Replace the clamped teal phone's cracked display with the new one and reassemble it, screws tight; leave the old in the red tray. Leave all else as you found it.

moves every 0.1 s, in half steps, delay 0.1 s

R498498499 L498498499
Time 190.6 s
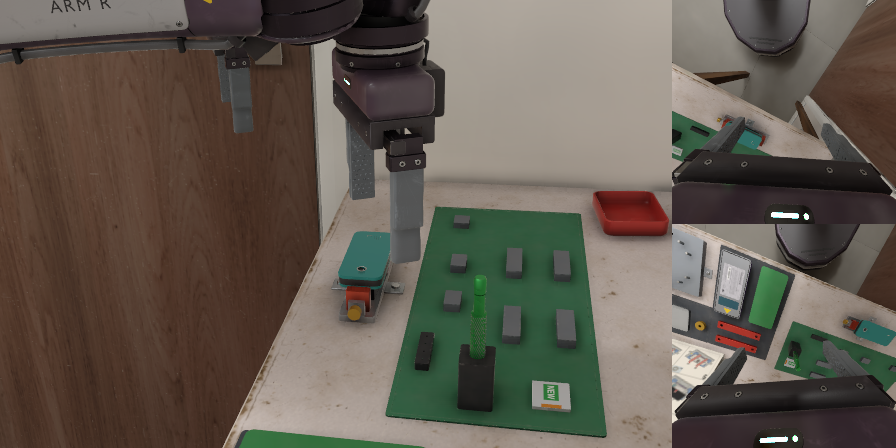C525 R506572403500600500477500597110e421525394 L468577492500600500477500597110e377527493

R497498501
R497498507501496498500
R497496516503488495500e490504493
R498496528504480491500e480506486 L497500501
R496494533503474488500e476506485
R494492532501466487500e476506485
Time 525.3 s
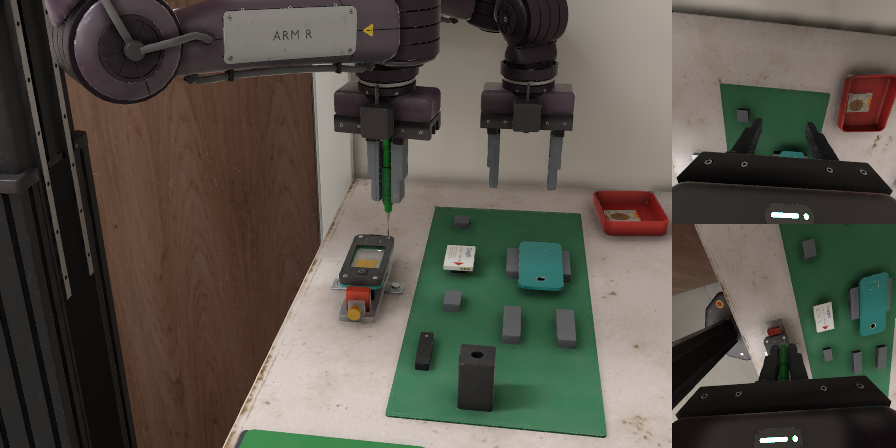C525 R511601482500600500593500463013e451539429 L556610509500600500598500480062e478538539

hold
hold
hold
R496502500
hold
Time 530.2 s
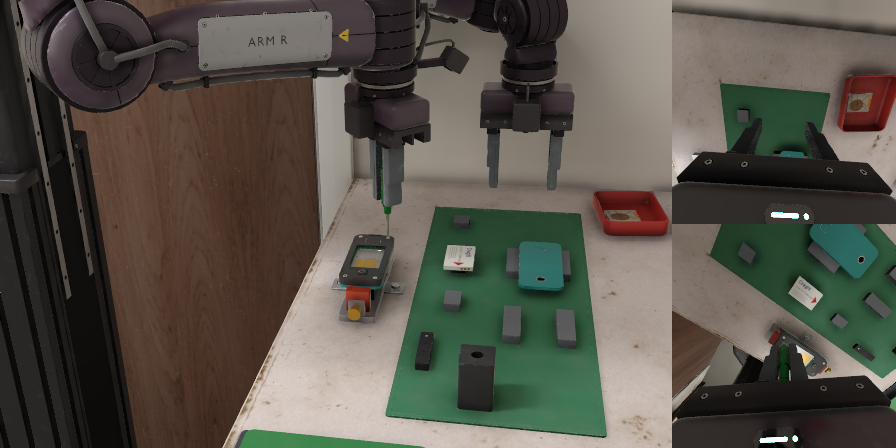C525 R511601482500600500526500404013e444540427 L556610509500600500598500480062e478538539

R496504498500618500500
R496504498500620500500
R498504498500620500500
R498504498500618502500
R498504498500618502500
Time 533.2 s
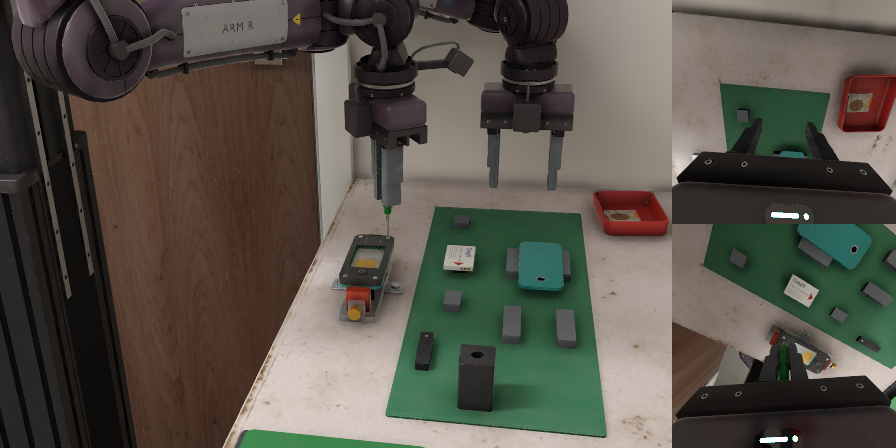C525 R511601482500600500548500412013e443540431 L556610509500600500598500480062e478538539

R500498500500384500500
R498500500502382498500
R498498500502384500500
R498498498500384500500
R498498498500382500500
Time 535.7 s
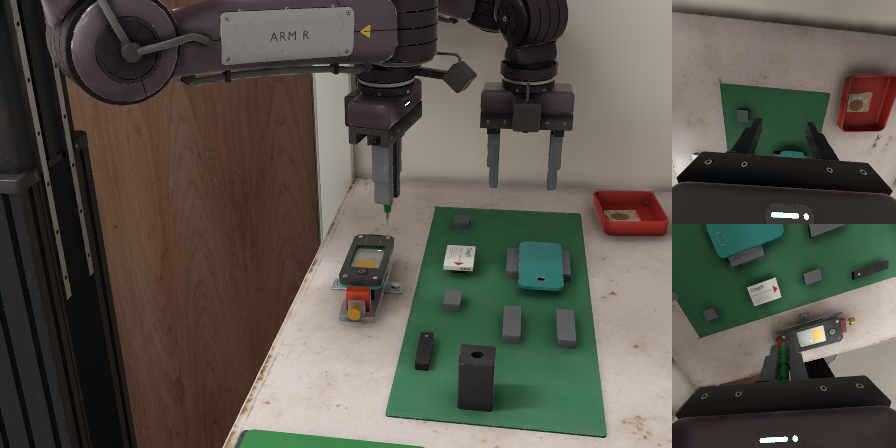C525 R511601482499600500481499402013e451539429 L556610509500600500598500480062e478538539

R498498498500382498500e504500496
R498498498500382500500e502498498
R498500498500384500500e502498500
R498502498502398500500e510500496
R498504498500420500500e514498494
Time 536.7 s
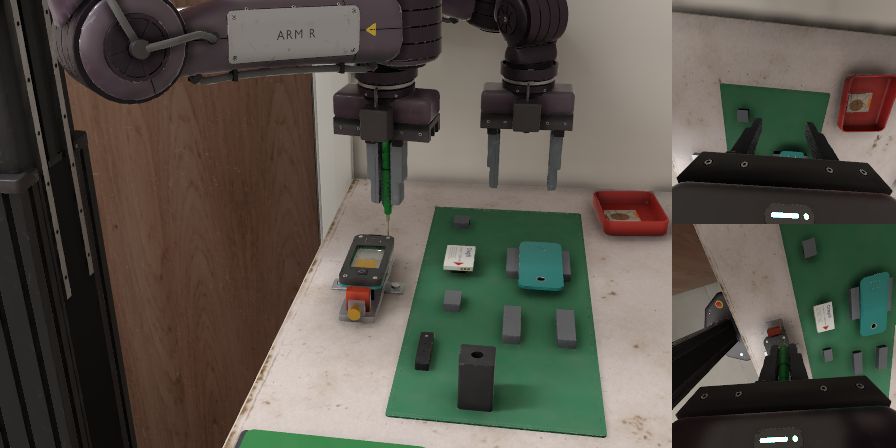C525 R511601482500600500591500459013e451539428 L556610509500600500598500480062e478538539

R496502498500618500500
R496502498500620500500
R496504498498620500500
R496504498498620500500
R496504498500620500500
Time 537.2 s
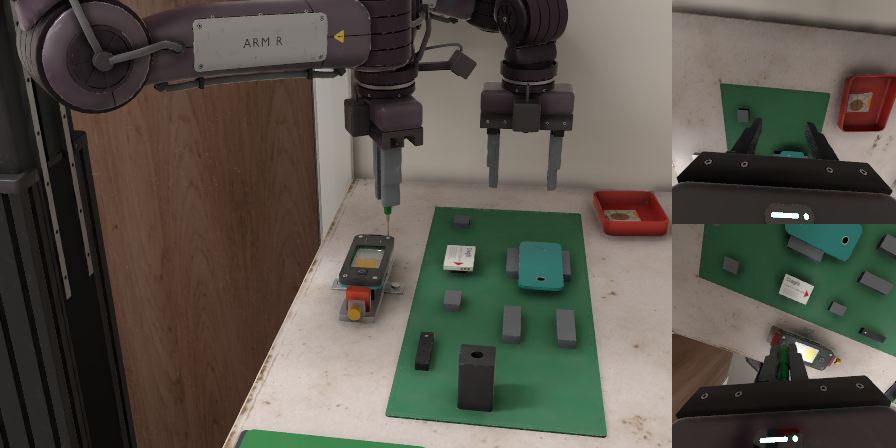C525 R511601482500600500504500400013e444541427 L556610509500600500598500480062e478538539

R498504498500618500500
R498504498500620500500
R496504498500620500500
R496504498500620500500
R496504498500620500500
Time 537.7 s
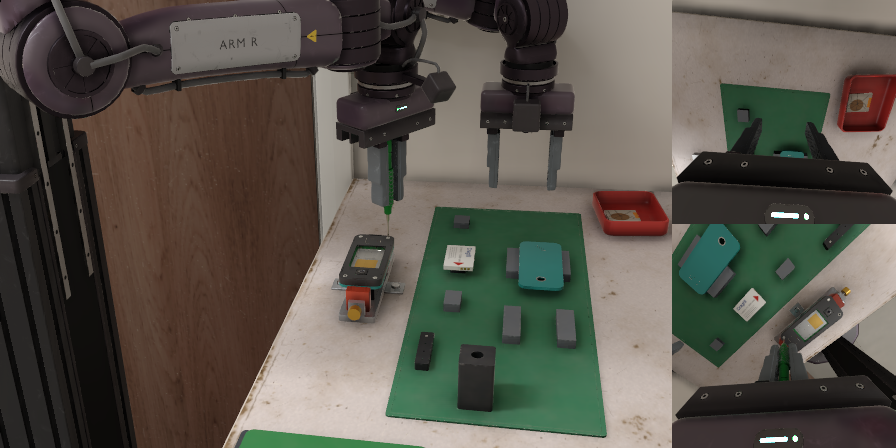C525 R511601482500600500412500453013e440541426 L556610509500600500598500480062e478538539

R498504498500620502500
R498504498500620502500
R496504498500620500500
R496504498500620500500
R496504498500620500500
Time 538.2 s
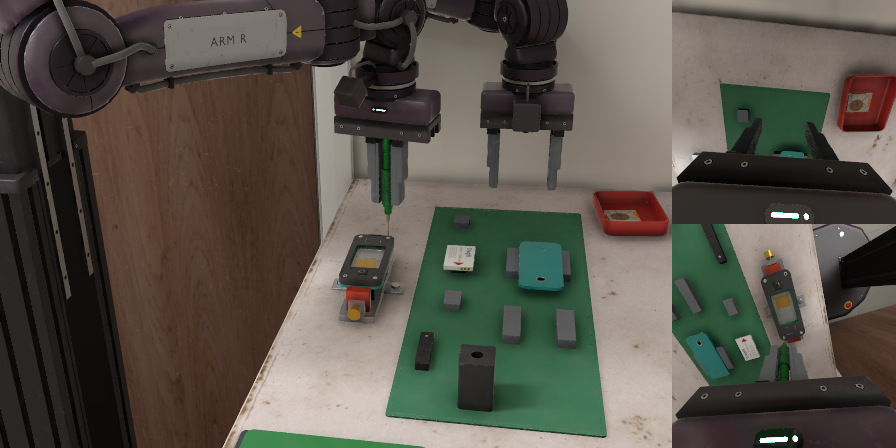C525 R511601482500600500420500560013e440541427 L556610509500600500598500480062e478538539

R496504498500618500500e512498522
R498504498500618502500
R498504498500620502500
R496504498500620500500
R496504498500620500500e504496520
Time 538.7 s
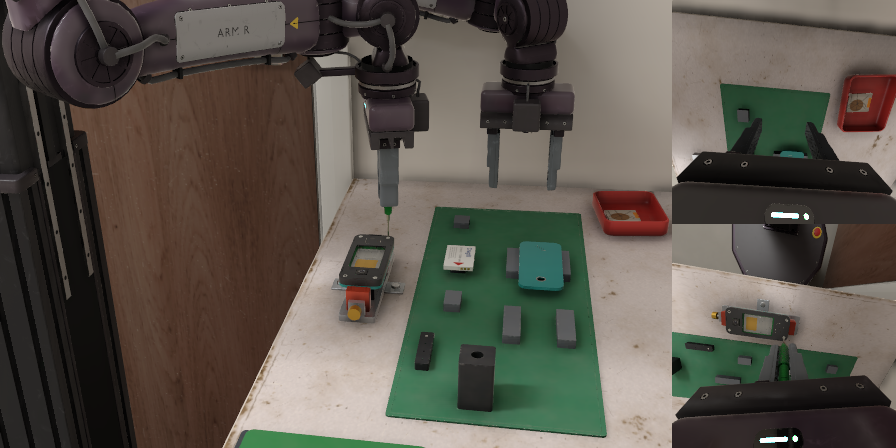C525 R511601482500600500519500598013e443540433 L556610509500600500598500480062e478539539

R496504498500620500500e500498510
R496504498500620500500e498498506
R496504498500620500500e498498506
R496504498500620500500e498500506
R496504498500620500500e498500504
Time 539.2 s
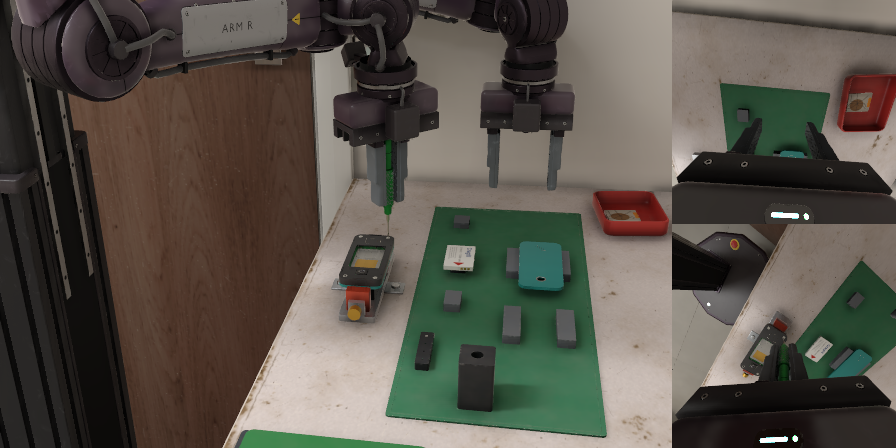C525 R511601482500600500597500525013e443540434 L556610509500600500598500480062e478538539

R496504498500620500500e498500502
R496504498500620500500e498500504
R496504498500620500500e498500504
R496504498500620500500e498500504
R496504498500608500500e498500502
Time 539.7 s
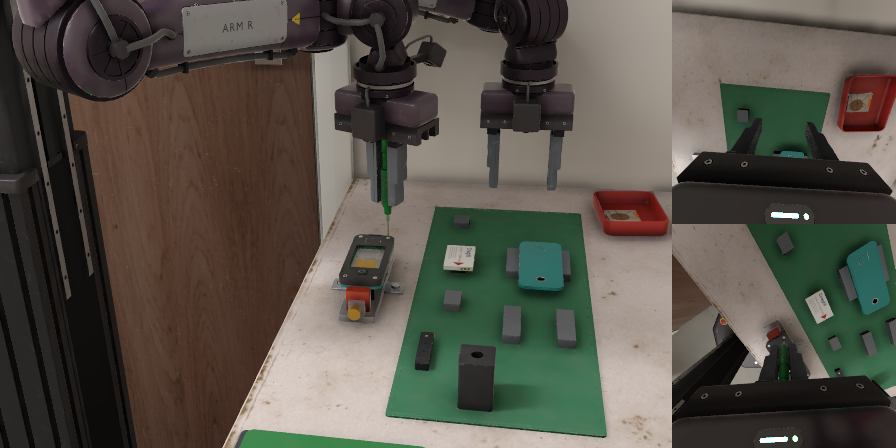C525 R511601482500600500564499424013e444540434 L556610509500600500598500480062e478538539

R498500498500552500500
R498496498500488500500
R498494498500434500500
R498496500500398500500
R498498498502384500500
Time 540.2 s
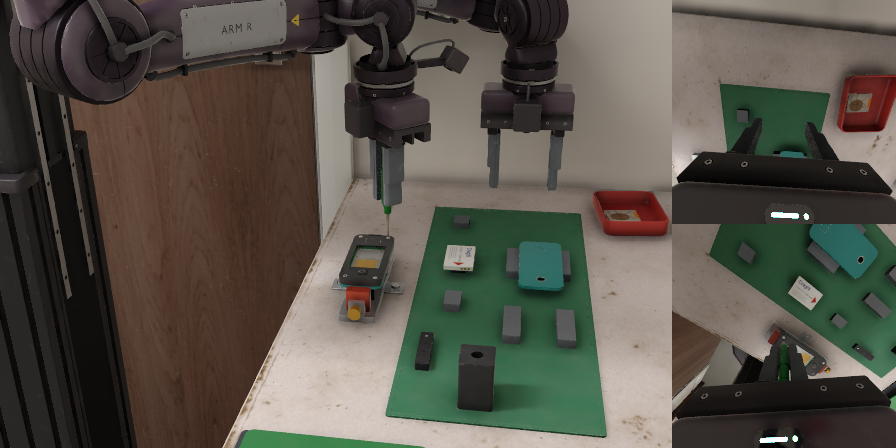C525 R511601482500600499564499423013e443540430 L556610509500600500598500480062e478538539

R498498498502382500500
R498498500500384500500
R498498500500384500500
R500498498502382500500
R498500498502382500500
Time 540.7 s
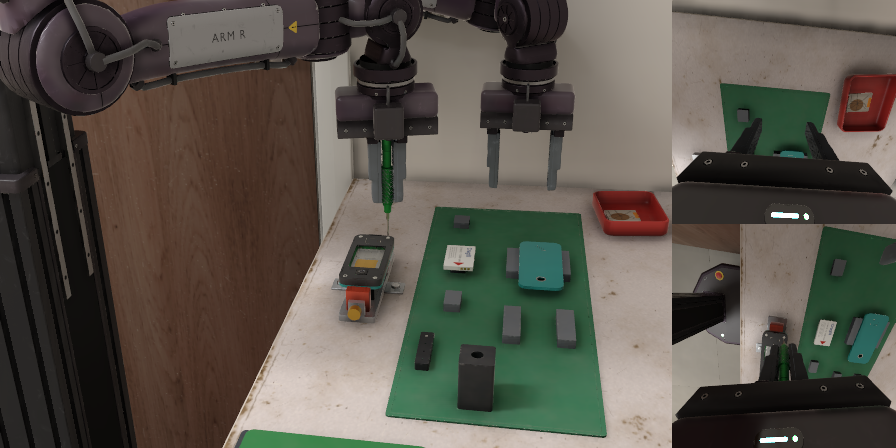C525 R511601482500600500597500524013e440541427 L556610509500600500598500480062e478538539

R498500498500382500500
R498498500500384500500
R498498500500384500500
R498498500500382500500
R498500498500382500500
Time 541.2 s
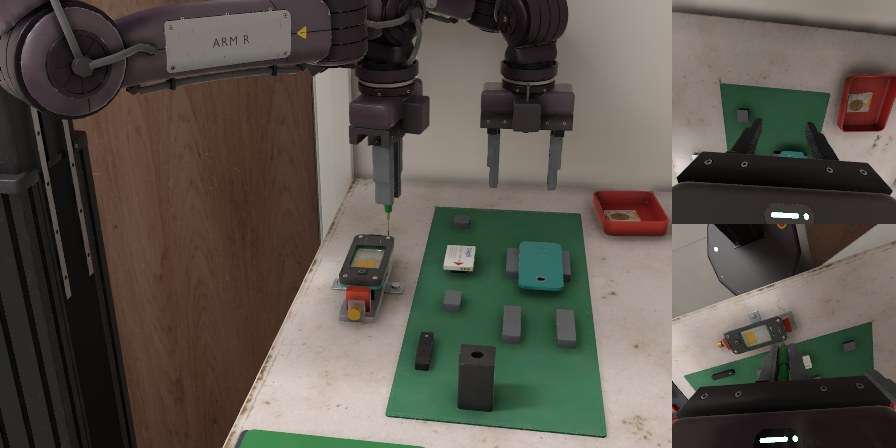C525 R511601482500600500520500598013e440541426 L556610509500600500598500480062e478538539

R498500500500382500500
R498498500500384500500
R498498498500384500500e524498512
R496498498500382500500
R498498498500382502500
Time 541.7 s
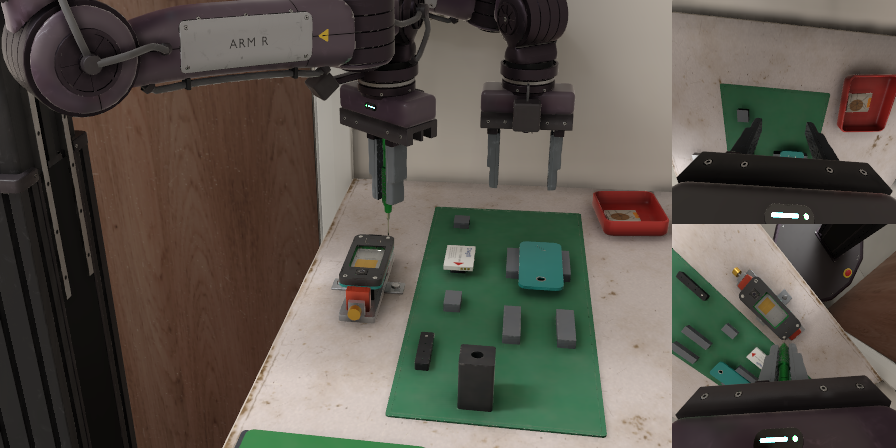C525 R511601482500600500420500560013e445541428 L556610509500600500598500480062e478539539

R498498500500382502500
R496498500502382500500
R496500498500384500500e526494500
R498500498500384500500e516496500
R498498500500382500500e508498500
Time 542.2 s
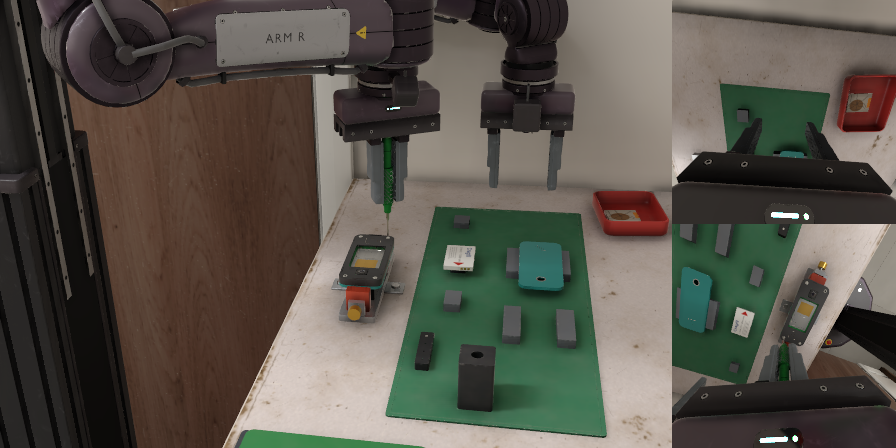C525 R511601482500600500411499454013e451539429 L556610509500600500598500480062e478538539

R498498498500382500500e504500500
R498498498500382500500e504500498
R498498498502382500500e502500498
R498498498502382500500e504500498
R498498498500382498500e502500498
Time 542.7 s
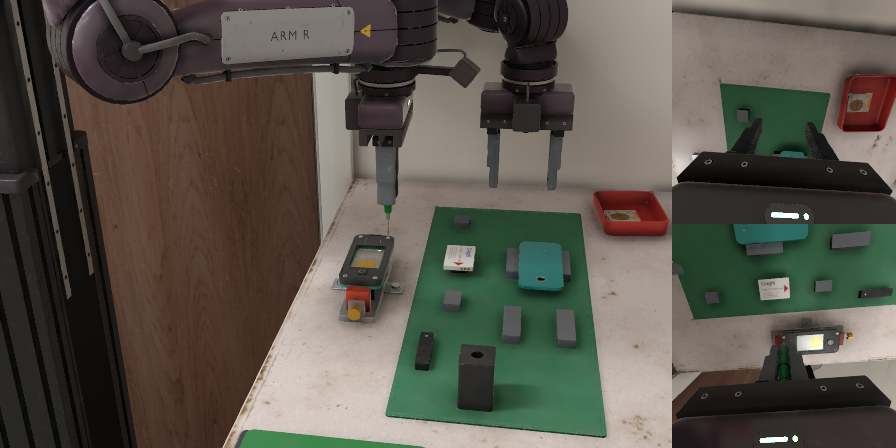C525 R511601482500600500503500400013e451539429 L556610509500600500598500480062e478538539

R498498498500382498500e502500498
R496500498500386500500e504500500
R496502498500400500500e508498498
R498504498500420500500
R498502498500454500500
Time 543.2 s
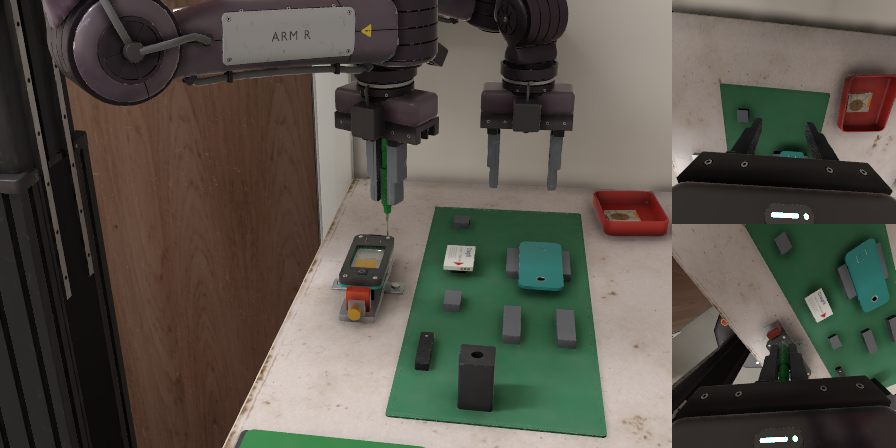C525 R511601482500600500587500451013e453539428 L556610509500600500598500480062e478539539

hold
R498500498
R498500498500500500500
hold
R498500498500508500500
